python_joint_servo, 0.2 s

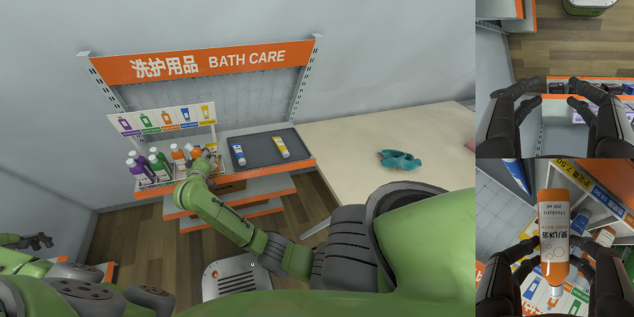R joints -50 -12 40 96 102 99 65, 522 47 135, 87 -10 -49, -22 80 -55, 42, tips 18 -29 146, 18 29 146, -18 29 146, -18 -29 146. L joints 63 -7 86 34 59 -146 -4, 286 596 76, 0 0 -100, -100 0 0, 42, tips 19 29 146, 18 -29 147, -18 -29 146, -18 29 147. Torso joints 690. Base. Camera 104 -13 665, 58 -13 -80, -21 -98 0
right.servo_j([-0.876, -0.213, 0.697, 1.681, 1.784, 1.733, 1.127])
right.gripper.move(0.042)
right.move_thumb(0.018, -0.029, 0.146)
right.move_index(0.018, 0.029, 0.146)
right.move_middle(-0.018, 0.029, 0.146)
right.move_ring(-0.018, -0.029, 0.146)
left.servo_j([1.098, -0.131, 1.498, 0.586, 1.029, -2.551, -0.077])
left.gripper.move(0.042)
left.move_thumb(0.019, 0.029, 0.146)
left.move_index(0.018, -0.029, 0.147)
left.move_middle(-0.018, -0.029, 0.146)
left.move_ring(-0.018, 0.029, 0.147)
torso.move(0.690)
base.move(0.000, 0.000, 0.000)

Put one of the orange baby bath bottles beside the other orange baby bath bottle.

right.servo_j([-0.934, -0.153, 0.623, 1.653, 1.731, 1.668, 1.387])
right.gripper.move(0.027)
right.move_thumb(0.018, -0.012, 0.141)
right.move_index(0.018, 0.006, 0.139)
right.move_middle(-0.018, 0.006, 0.139)
right.move_ring(-0.018, -0.006, 0.138)
left.move_index(0.018, -0.030, 0.147)
